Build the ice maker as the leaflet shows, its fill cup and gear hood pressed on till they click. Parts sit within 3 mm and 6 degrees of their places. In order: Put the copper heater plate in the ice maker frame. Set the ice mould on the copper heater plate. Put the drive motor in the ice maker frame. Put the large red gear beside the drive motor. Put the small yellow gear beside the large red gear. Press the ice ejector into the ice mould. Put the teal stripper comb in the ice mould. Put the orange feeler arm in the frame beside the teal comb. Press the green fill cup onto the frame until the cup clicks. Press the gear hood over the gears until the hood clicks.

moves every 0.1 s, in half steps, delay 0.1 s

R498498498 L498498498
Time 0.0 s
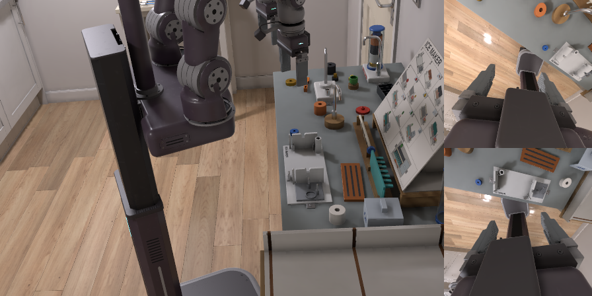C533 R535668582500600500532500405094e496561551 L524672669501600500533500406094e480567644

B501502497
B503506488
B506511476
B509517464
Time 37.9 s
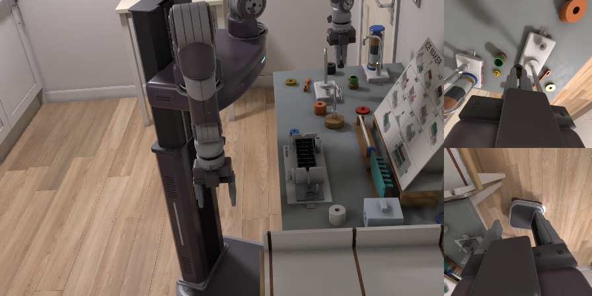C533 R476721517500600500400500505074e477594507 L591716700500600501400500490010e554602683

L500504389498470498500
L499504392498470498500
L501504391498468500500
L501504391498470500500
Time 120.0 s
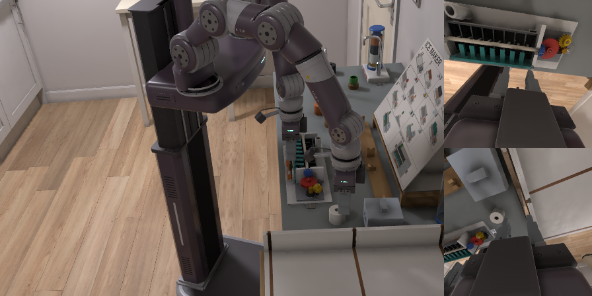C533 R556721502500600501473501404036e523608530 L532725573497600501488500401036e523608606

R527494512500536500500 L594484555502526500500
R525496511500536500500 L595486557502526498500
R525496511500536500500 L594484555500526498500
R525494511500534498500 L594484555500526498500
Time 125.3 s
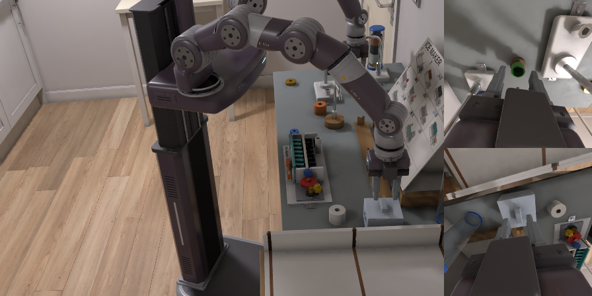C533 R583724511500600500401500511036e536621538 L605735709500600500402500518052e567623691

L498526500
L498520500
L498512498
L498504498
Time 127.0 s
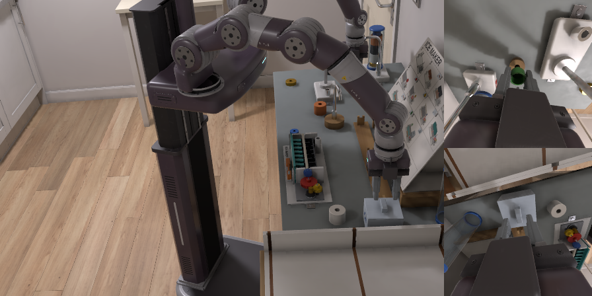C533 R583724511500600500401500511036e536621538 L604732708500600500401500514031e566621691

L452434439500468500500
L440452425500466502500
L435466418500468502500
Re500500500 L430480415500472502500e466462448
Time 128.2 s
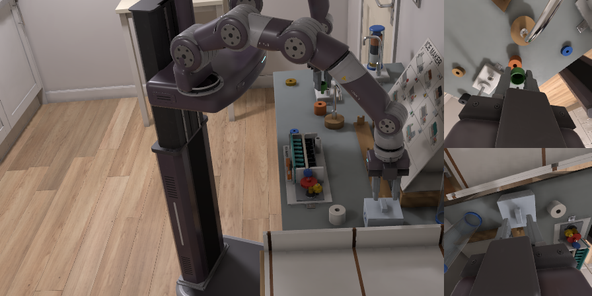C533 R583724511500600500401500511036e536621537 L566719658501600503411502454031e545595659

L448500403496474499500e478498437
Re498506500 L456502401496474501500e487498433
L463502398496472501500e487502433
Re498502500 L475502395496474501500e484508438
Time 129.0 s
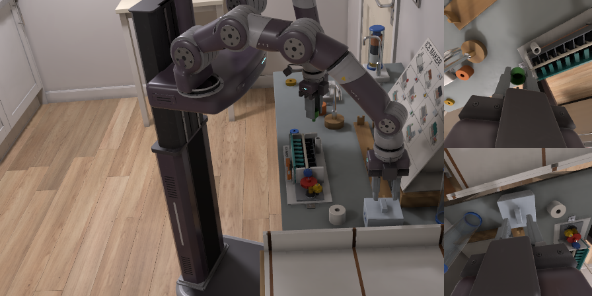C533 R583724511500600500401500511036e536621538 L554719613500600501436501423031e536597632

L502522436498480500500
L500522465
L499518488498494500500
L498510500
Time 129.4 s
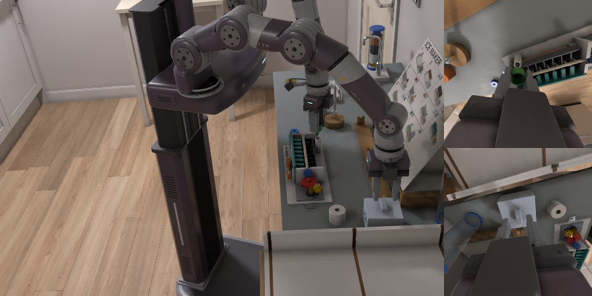C533 R583724511500600500401500511036e536621538 L554724602500600501445500417031e536602624

L498504502
hold
hold
hold
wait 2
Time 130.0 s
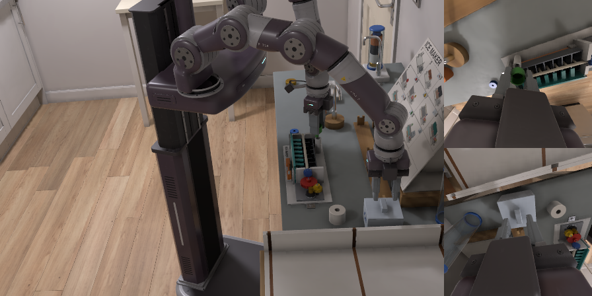C533 R583724511500600500401500511036e536621538 L554725602500600500446500416031e537604623

L499498504
hold
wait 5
L502500502
L506502501498500500500
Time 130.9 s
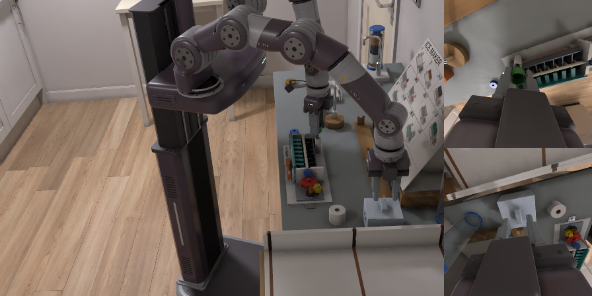C533 R583724511500600500401500511036e536621538 L554725602500600500446500416031e537604623

L504506501
L500508502
L498510502
L498510500
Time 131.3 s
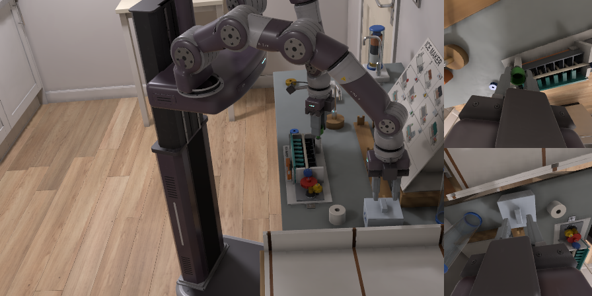C533 R583724511500600500401500511036e536621538 L555727602499600500446499416031e538605623

L498512500
L500512502
L500510502
L498506502
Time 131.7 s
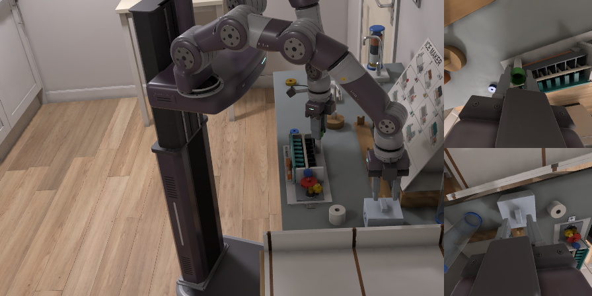C533 R583724511500600500401500511036e536621538 L555730602499600500446499416031e539608622

hold
hold
L498502502
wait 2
L498504502
L498506502
L498510502
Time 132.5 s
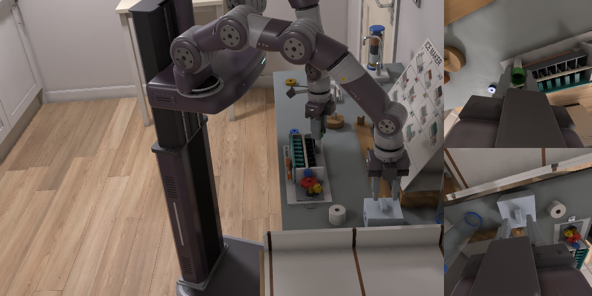C533 R583724511500600500401500511036e536622538 L555730602500600499446499416031e539608622

L498516502
L498520502
L500520502
L500520502
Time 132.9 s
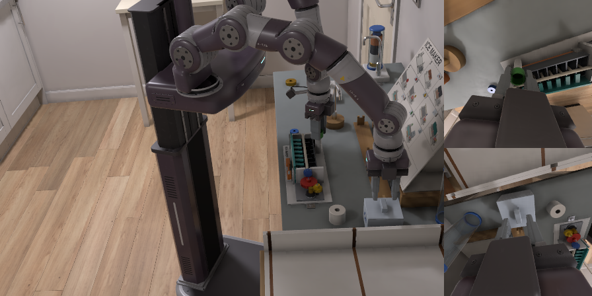C533 R582724511500600500401500511036e536622538 L555730602500600500446500416031e539608622

hold
L498512502
L498506502
L498504502
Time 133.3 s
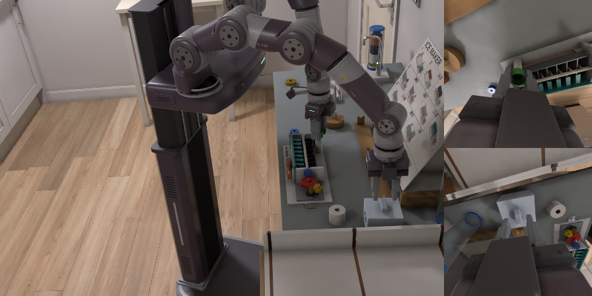C533 R582724511500600500401500511036e536622538 L555731602500600500446500416031e539609621

hold
hold
L498500500
L500496500
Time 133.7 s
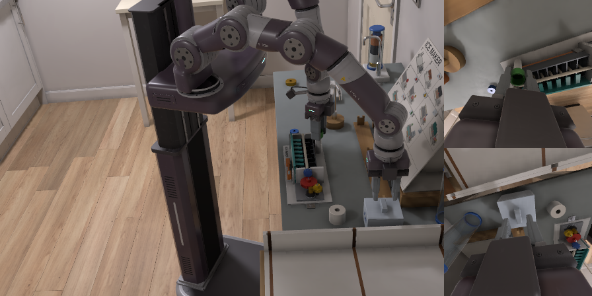C533 R583724511500600500401500511036e536622538 L555731602500600500446500416031e539608622

hold
hold
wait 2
L500494500500500500517
hold
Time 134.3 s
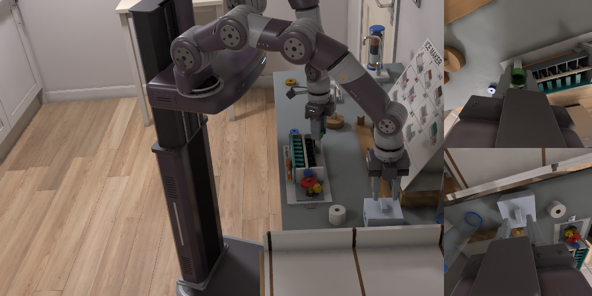C533 R583724511500600500401500511036e536621538 L555731602500600500446500416031e539608622

L498496502
hold
hold
hold
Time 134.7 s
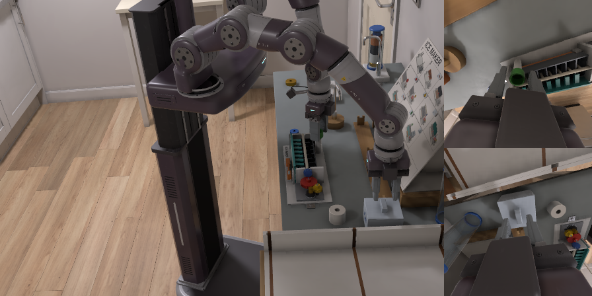C533 R583724511500600500401500511036e536621538 L555730602500600500446500416048e539608622

R499508504 L498488502
R497520505 L498476502
R497530505 L504466501
R499534504 L516460498
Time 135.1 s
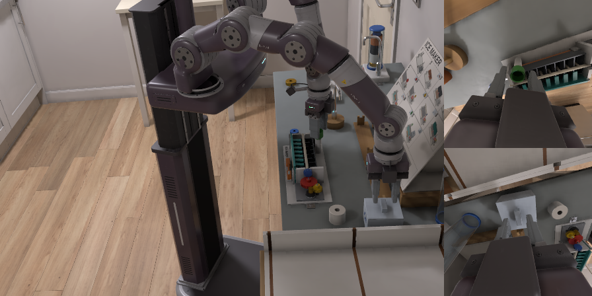C533 R582728511500600500401500511036e536625538 L556726602500600500446500416048e538604623

R500526502 L540468495
R498516502 L561482490
R498508502 L567494489
L558498493
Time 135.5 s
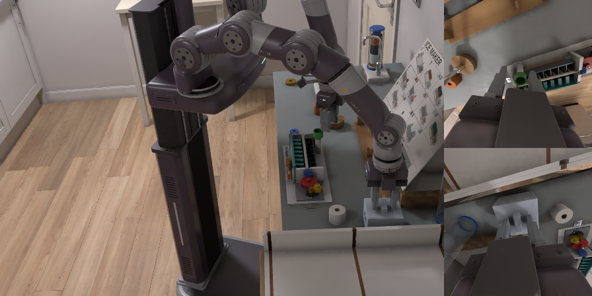C533 R582732512500600500401500511036e537628537 L565721600500600499446499416048e541603624

L538500496
L520500498
L508498500
hold
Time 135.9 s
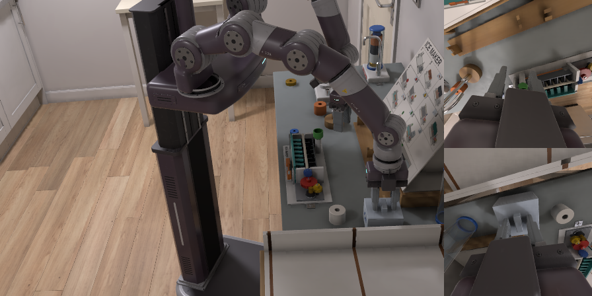C533 R583732512500600500401500511036e537628537 L573721599500600500446500416048e546605624

hold
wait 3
R498496502
hold
hold
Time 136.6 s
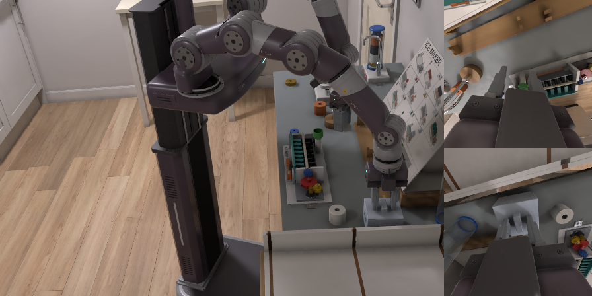C533 R583732512500600500401500511036e537628537 L573721599500600500446500416048e546605624

hold
R498498502500500500464
hold
hold
hold
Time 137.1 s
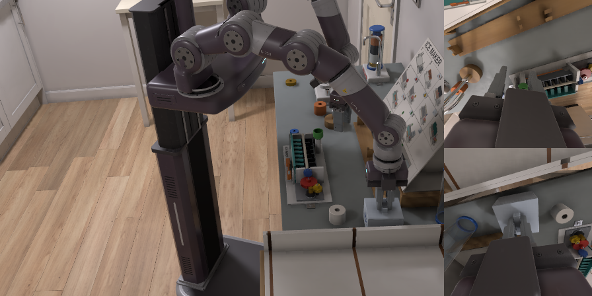C533 R583732512500600500401500511013e537628537 L573721599500600500446500416048e546605624

hold
hold
R498486502
R495472503
R482456510
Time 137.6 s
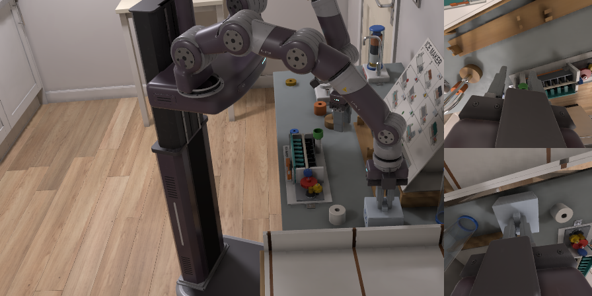C533 R583731512500600500401500511013e537627538 L573721599500600500446500416048e546605624

R469440519
R457428530500498500500 L498498502
R447424538
R437428547500498502500
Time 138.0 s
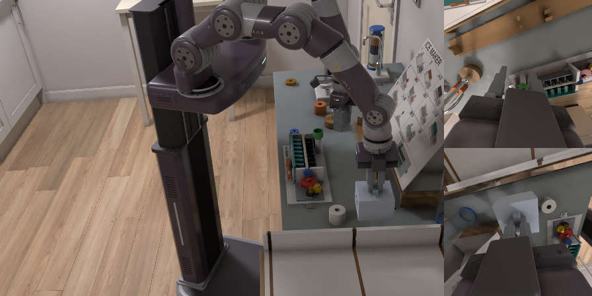C533 R576718516501600500400501510013e533613540 L573721599500600500446500416048e546605624

R432440554
R428456561502498502500
R425472568502496502500
R424490574
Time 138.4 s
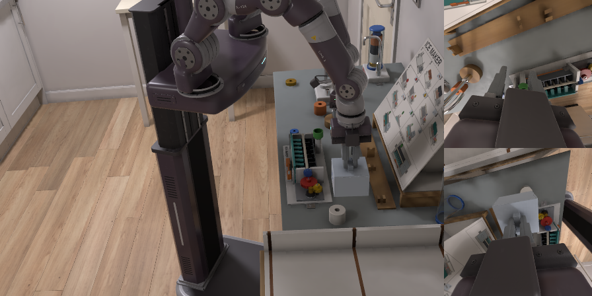C533 R561706528501600500400501508013e524594547 L573721599500600500446500416048e546605624

R426504574500498502500
R430514573500498502500
R433518568
R447522555
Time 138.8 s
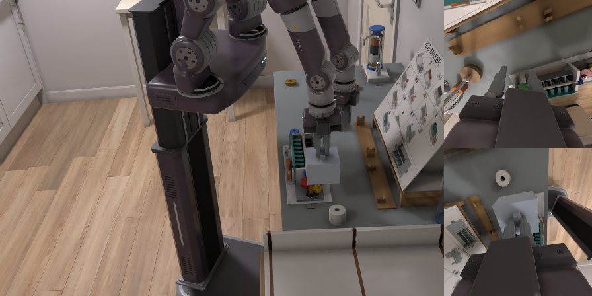C533 R546708544501600500400501506013e518587555 L573721599500600500446500416048e546605624

R462526539500498502500
R480524521
R492520508
R497510503
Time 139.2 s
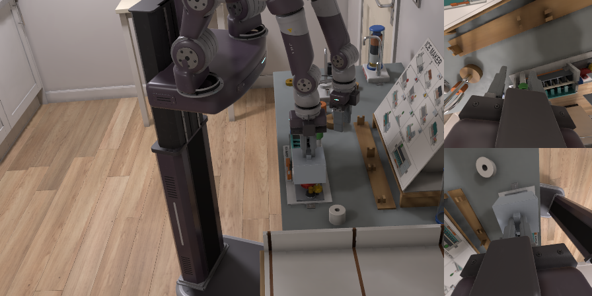C533 R540713551500600500400500505013e518589558 L573721599500600500446500416048e546605624

hold
R498496502500500498500
hold
R498498500
